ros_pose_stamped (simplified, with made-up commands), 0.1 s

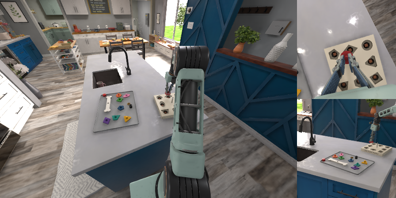R 628 -242 124, 20 -2 -98, -10 -100 0, 14. Base. Head -16 41. Camera 2 112 630, 73 -20 -65, -27 -96 0
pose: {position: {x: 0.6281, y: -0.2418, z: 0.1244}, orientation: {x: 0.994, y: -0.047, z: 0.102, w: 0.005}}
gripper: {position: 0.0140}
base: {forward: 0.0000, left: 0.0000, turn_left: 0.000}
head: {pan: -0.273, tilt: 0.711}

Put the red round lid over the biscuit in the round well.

pose: {position: {x: 0.6334, y: -0.2931, z: 0.1134}, orientation: {x: 0.993, y: -0.052, z: 0.107, w: 0.006}}
gripper: {position: 0.0003}
base: {forward: 0.0000, left: -0.0001, turn_left: 0.000}
